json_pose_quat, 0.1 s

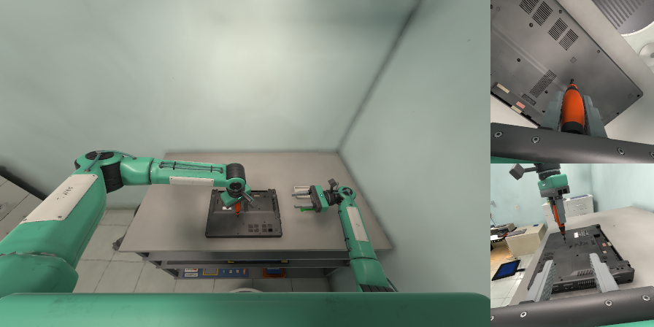R 525 -228 119, -1 99 -12, 100 1 0, 50. L 488 34 123, 0 0 -100, -55 84 0, 26. Base. Head 0 46. Camera 135 -1 759, 69 0 -72, 0 -100 0
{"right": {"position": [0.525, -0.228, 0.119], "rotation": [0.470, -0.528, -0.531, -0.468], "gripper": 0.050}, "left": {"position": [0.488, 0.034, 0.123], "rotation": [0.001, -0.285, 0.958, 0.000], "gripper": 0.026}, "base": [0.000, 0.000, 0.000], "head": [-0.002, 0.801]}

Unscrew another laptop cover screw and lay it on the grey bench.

{"right": {"position": [0.526, -0.228, 0.118]}, "left": {"position": [0.488, 0.034, 0.118], "rotation": [0.000, -0.532, 0.847, 0.000], "gripper": 0.000}}
